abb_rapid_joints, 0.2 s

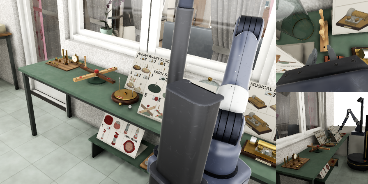R joints -28 41 111 -2 -8 1, 479 227 877, 51 28 -81, 48 -88 0, 36. Torso joints 518. Base. Camera -635 -333 1529, 58 68 -44, 78 -62 6
MoveAbsJ [-28.2,41.0,111.4,-1.7,-8.3,1.3], vmax, fine, tool0;
g_MoveTo 35.8;
Set_torso [518.2];
Set_base [0.0,0.0,0.0];

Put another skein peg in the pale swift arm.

MoveAbsJ [-27.4,49.8,101.0,-0.8,-6.6,0.6], vmax, fine, tool0;
Set_base [0.0,-0.1,0.0];
